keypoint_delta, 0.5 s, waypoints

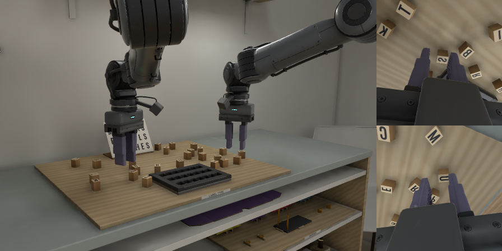R 143 230 982, 0 100 0, 93 0 -38, 29. L -158 230 826, 0 100 0, 48 0 88, 30. Base. Camera 296, 0 17 98, 100 0 0

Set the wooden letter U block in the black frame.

R502509487502500505498500496 L514509502500500505499500495 B500500500
